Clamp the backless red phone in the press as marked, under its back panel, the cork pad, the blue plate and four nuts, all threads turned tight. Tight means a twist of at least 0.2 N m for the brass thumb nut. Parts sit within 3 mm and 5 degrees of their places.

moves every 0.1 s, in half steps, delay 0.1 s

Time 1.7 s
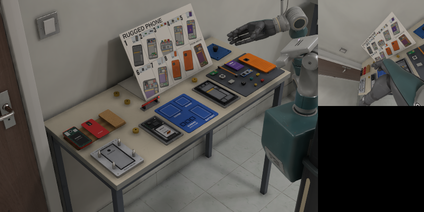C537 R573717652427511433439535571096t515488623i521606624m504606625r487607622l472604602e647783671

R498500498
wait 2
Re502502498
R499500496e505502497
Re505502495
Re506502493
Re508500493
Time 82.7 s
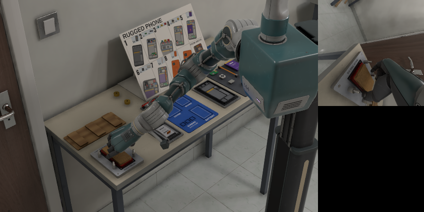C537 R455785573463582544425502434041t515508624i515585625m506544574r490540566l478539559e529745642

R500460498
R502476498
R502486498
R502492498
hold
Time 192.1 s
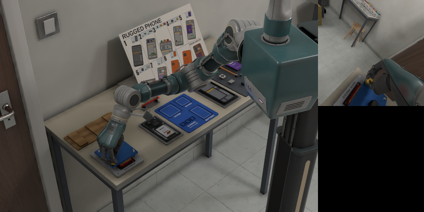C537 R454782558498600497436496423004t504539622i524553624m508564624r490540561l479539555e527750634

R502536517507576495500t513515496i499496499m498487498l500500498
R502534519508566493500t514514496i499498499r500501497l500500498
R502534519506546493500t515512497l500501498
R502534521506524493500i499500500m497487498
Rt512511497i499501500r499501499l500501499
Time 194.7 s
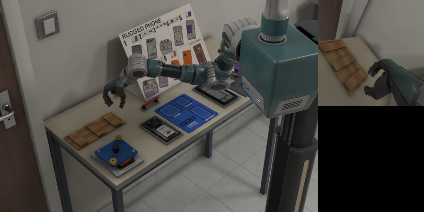C537 R449780637500600500412500547034t515522624i524571626m506572625r490541566l479539559e551753640

R495514605502532500500
R496514602502532500500e487488511
R496512591502530500500e485488513
R497510577502524502500
R498508563502520500500
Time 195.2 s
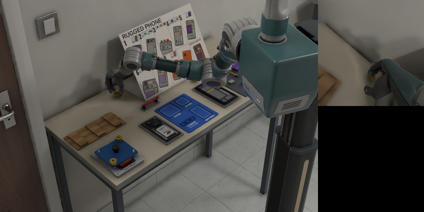C537 R447784664500600500429500570034t515522624i524571626m506572625r490541566l479539559e549751643

R500506547500516500500
R500502529500510500500
R501500515
R500498508502502500500
R501498504
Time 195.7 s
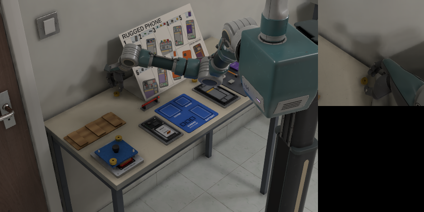C537 R447785674500600500436501577034t515522624i524571626m506572625r490541566l479539559e546750644

hold
hold
R500512498
R498524498500502500500
R498532498
R498530500
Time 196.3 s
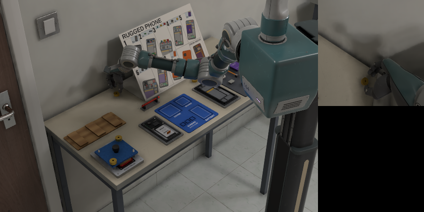C537 R446788674500600500437500578034t515522624i524571626m506572625r490541566l479539559e545750643

R500524500
R502512498
R502504498
hold
R502500498
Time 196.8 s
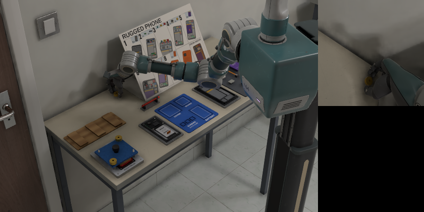C537 R446794674500600500437500578034t515522624i524571626m506572625r490541566l479539559e545751641

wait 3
Rt500505500i500494500m500495500
hold
Rt500505500i500494500m500495500
Rt500504500i500494500m500495500
Rt500504500i500494500m500495500
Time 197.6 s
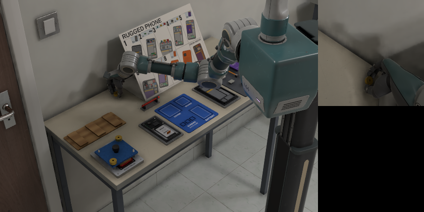C537 R446794674500600500437500578025t515526624i524566626m506567625r490541566l479539559e545752641

Rt500504500i500494500m500495500
Rt500499500i500499500m500497500
Rt501505499i499497499m500498499
Rt501510497i499496498m500497498r500500497l500500498
Rt502514496i499494498m500496498l501500497
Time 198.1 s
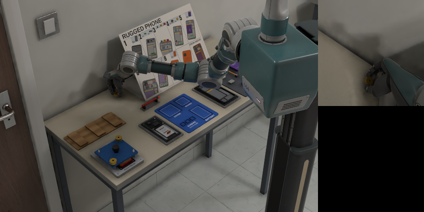C537 R446794674500600500437500578020t515527625i524562626m507562626r490541566l479539559e545752641

R502494498r500500497
R502486498t501512497i499493498m499494498r500500497l501501497
R502470498500498502500r500500497
R501452494500496502500i498492498l500500498
R501446478500482500500r500500497l500500498
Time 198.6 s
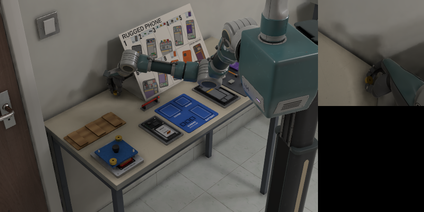C537 R446791674500600500437500577018t515529624i524562626m506562625r490541561l479540555e545751642

R498452452500458500500
R496466434500442500500m500495498r500501497l500501498
R498480428500436500500
R498490426498434500500
R496492425498432500500r500501498l500501498
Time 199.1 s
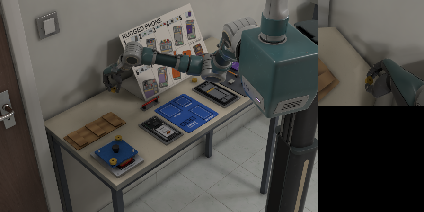C537 R445781662500600501412500548018t515529624i524562626m506562625r490541558l478541553e549748647

R497490423498432500500
R497490423498432500500
R497490423498434500500
R496492425498434500500
R496492425498432500500
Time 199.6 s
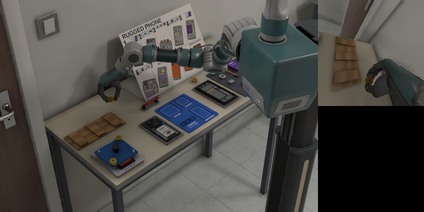C537 R443779642500600500401500488018t515529624i524562626m506562625r490542556l478541551e549742654

R494490425498432500500
R495490423498434500500
R497490423498434500500
R497490423498432500500
R496488425498432500500
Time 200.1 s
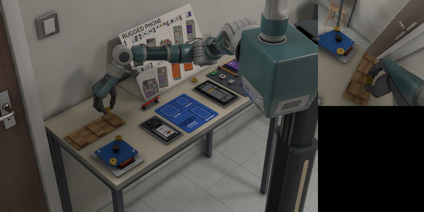C537 R442777622500600500426501433018t515529624i524562626m506562625r490542556l478541551e538736656

R496490425498434500500
R496490425498434500500
R499492424498434500500t500512497r499501500
R499492424498434500500
R499496424498434500500
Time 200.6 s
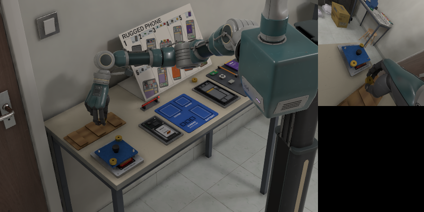C537 R440774602500600500478500402018t515529624i524562626m506562625r490542556l478541551e521735647

R496498425500434500500
R498502428500436500500
R498502434500442500500
R500502445500450500500
R500500455500460500500
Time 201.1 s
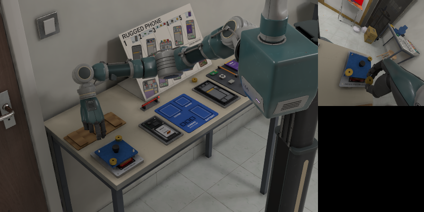C537 R439775581500600500541500409018t514529624i524561626m506562625r490543556l478542551e501733626

R501500467498472500500
R500500480500482500500
R503500488500490500500
R502498492500494500500
R503498497
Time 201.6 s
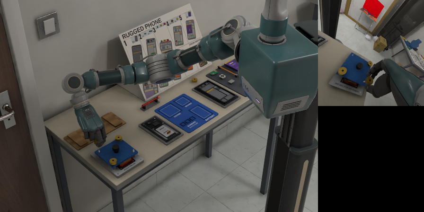C537 R439775575501600500558499419018t514529624i524561626m506562625r490543556l478542551e497731620

R503498497
hold
hold
hold
R505512497500500502500
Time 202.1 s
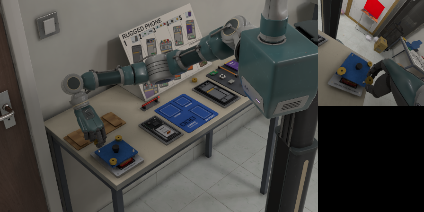C537 R439775575501600500559499419018t514529624i524561626m506562625r490543556l478542551e497731619

R508526493
R506528493
R503520497
R504514499
R504510499
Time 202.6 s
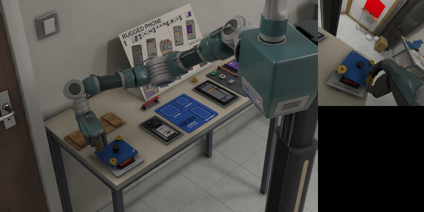C537 R439781574500600500559500419018t514529624i524561626m506562625r490543556l478542551e497733618

R502506498
R502504498
R502504498
hold
R504500499
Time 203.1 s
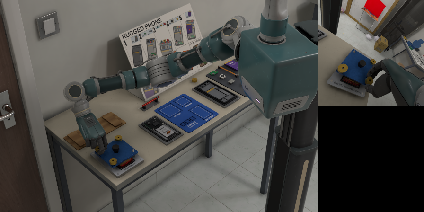C537 R439783574500600500559500419018t514528624i524561626m506562625r490543556l478542551e498733618

hold
Rt503512497
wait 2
R502500498500508500500
R502500498500524500500
R504500499502552502500
R502502498502580502500
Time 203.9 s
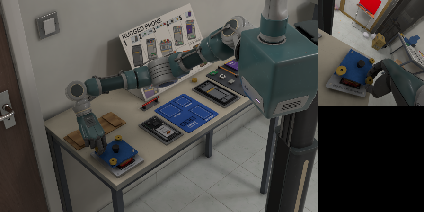C537 R439783574500600500549500413018t514528624i524561626m506562625r490543556l478542551e499734619

R502500498500594502500
R502500498500596502500
R502500500500596502500
R502500500500596502500
R502500500500596502500e559534511
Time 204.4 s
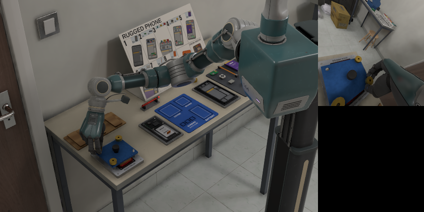C537 R439783574500600500467500406018t514528624i524561626m506562625r490543556l478542551e516743632

R502500500502596502500
R502500500502596500500
R502498500502590500500
R502494500500558502500
R502492500
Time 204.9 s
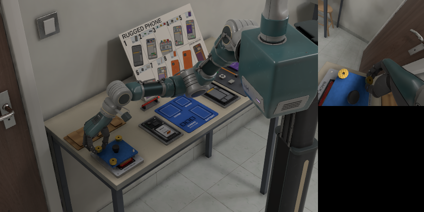C537 R439783574500600500408500460018t514529624i524561626m506563625r490543556l478542551e528753629

R502490500502504500500
R502490500
hold
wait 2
R502494500500496500500t501506499i499496499m500497499
R502496500500490500500t500499500i500499500m500499500
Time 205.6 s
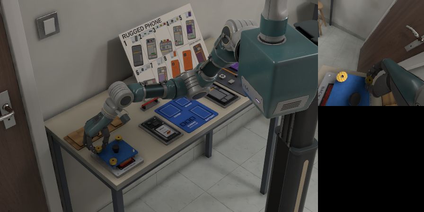C537 R439783574500600500407500464018t515529624i524562626m506563626r490543556l478542551e529754628

R502496500502482502500i500501500m500501500
R502496500502470502500t500498500i500501500m500502500
R502498498500444500500t500498500i500502500e478474526
R502500498500420498500t500497500i500502500m500503500
R502500500500408498500t500495500i499508499m500506499r500500503l500499503
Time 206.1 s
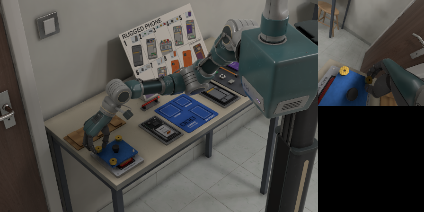C537 R439783574499600500419500442023t515527624i524565627m506565626r490543556l478542551e527750632

R500498500498406500500t500497500i499506499r500499504e446462502
R502498498498406500500i500504499m500503499r501497505l501498506
R503498497498410498500r500498506l501499504
R502496498498438500500i500499500r500500504
R502498498498468500500r500501503l500500502
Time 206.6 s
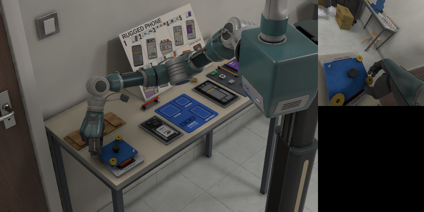C537 R439783574500600500489500401032t515523624i524571626m506571625r490540562l478539556e512741631

R504500499500488500500r500500502
R502498498502496500500l500500502
hold
Rr500500501
R502500500500500500500
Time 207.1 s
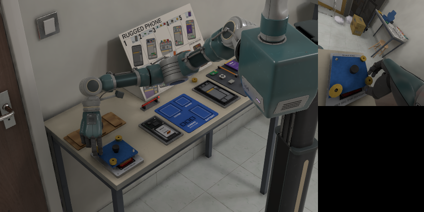C537 R439783574500600500504500400032t515523624i523570626m506571625r490540565l478540559e509739629

hold
R504498499
hold
hold
R503500486
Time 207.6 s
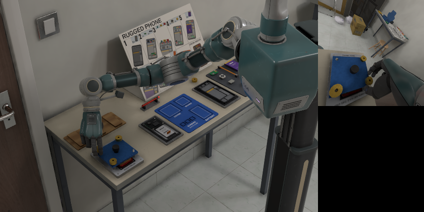C537 R439783574500600500505500400032t515523624i523570626m506571625r490540566l478540559e509739629

R507502477
R513500476
R520500482
R521500480t502506499
R515500477t502509499
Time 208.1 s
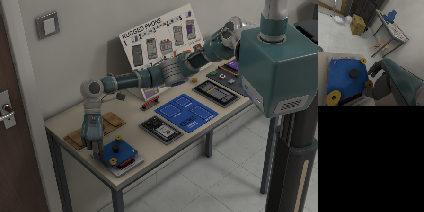C537 R441783571500600500504500400039t513516625i523570626m506571625r490540566l478540559e510740629

R508498473t502511499
R498498473t500512499
R487498477t498512498
R481500485t495507499
R478498497t494503499
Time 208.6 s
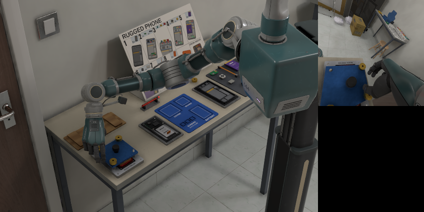C537 R441783565500600500504500400027t519528624i523570626m506571625r490540566l478540559e508741625

R482500506t495499500
R486498515t496496501
R492500519t497493501
R499500522t499490502
R507500524t500487502
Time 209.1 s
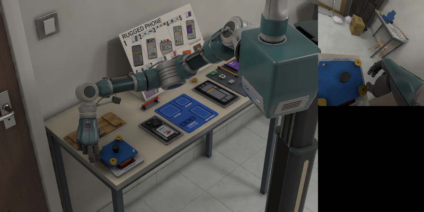C537 R436783566500600500505500400021t513534622i523570626m506571625r490540566l478540559e506740624

R518502522t503485503
R527502518t505483503
R531502509t509484503
R532500495t513492502
R522498482t509499500
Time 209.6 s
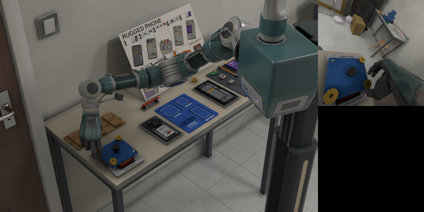C537 R439783571500600500505500400039t511517625i523570626m506571625r490540566l478540559e509740629

R513500478t503505500
R503500476t499508499
R497500477t496508499
R488498481t495508499
R482498488t494507499
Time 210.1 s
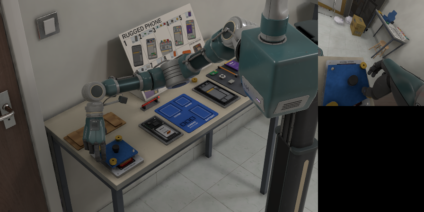C537 R442783566500600500504500400036t520519625i523570626m506571625r490540566l478540559e510741627

R477498495t491508499
R475498503
R480498514t488500500
R488500524t491495500
R498500526t494493501
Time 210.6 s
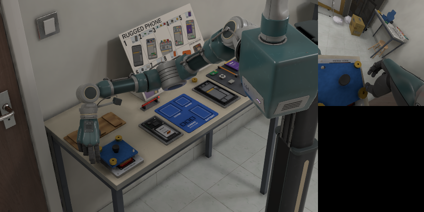C537 R437783565500600500504500400024t512532623i523570626m506571625r490540566l478540559e506740624

R509500525t498490501
R518500520t502489502
R523500515t504490502
R527500506t508493502
R528500494t511497501
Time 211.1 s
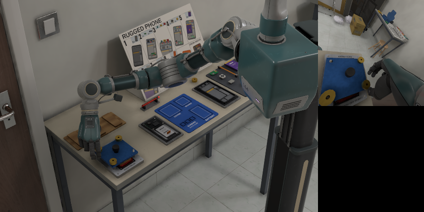C537 R438783570499600500505500400034t504521623i523570626m506571625r490540566l478540559e509740627

R524500485t513501501
R517500477t512506500
R506498475t508509499
R495498476t503509499
R487498483t499507499
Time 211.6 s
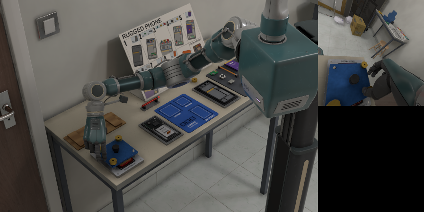C537 R442784567500600500504500400037t520518625i523570626m506571625r490540566l478540559e511741628

R484500490t497505500
R480500498t495503500
R480500506t493500500
R482500515t491497501
R487500522t490494501
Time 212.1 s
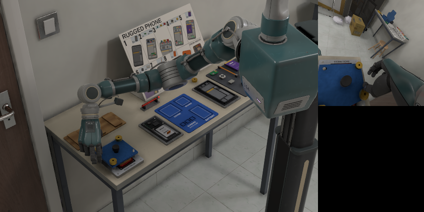C537 R438783565500600500504500400024t522531623i523570626m506571625r490540566l478540559e507740623

R498502528t491490502
R506502530t493487502
R517502526t497483503
R524502520t502481503
R531502509t506484502
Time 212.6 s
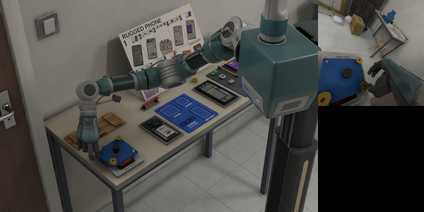C537 R437783570499600500505500400029t504526623i523570626m506571625r490540566l478540559e508740627

R531500497t510492501
R522500484t509499500
R513500480t507502500
R503500476t505505500
R497500477t502507500
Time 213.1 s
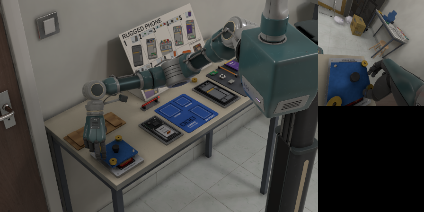C537 R442784568500600500504500400042t517513625i523570626m506571625r490540566l478540559e511741628

R488498481t499509500
R482498488t496511499
R478498497t494509499
R476498505t492507499
R478498516t490501500
